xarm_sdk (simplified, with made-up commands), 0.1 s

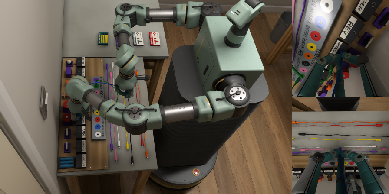R 409 11 150, -5 1 -100, 50 87 -1, 1, tips 0 -11 147, 6 5 146, -4 4 145. L 624 69 66, 4 -1 -100, 49 87 1, 0, tips 0 12 146, 4 -4 145, -5 -5 146. Base. Camera 534 718 1297, -16 -51 -85, -99 10 12
right.set_servo_cartesian([408.9, 10.8, 150.1, -179.2, -2.7, 149.9])
right.set_gripper_position(4)
right.move_thumb(0.0, -11.3, 147.1)
right.move_index(5.6, 5.0, 145.7)
right.move_middle(-4.3, 4.4, 145.3)
left.set_servo_cartesian([624.2, 69.3, 66.0, 179.3, 2.3, 150.8])
left.set_gripper_position(3)
left.move_thumb(0.0, 12.0, 146.3)
left.move_index(4.0, -3.8, 144.6)
left.move_middle(-5.0, -4.9, 145.6)
base.move(0.0, 0.0, 0.0)

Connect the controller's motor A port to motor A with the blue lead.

right.set_servo_cartesian([410.9, 10.9, 149.3, -179.1, -2.7, 149.9])
right.set_gripper_position(0)
right.move_thumb(0.0, 3.1, 139.2)
right.move_index(-7.9, -4.5, 136.1)
right.move_middle(8.6, -5.6, 135.4)
left.set_servo_cartesian([623.5, 70.7, 60.2, 179.4, 1.7, 150.7])
left.set_gripper_position(0)
left.move_thumb(0.0, -1.9, 139.1)
left.move_index(-9.3, 5.1, 135.5)
left.move_middle(8.9, 5.2, 135.7)
base.move(0.1, 0.1, 0.0)
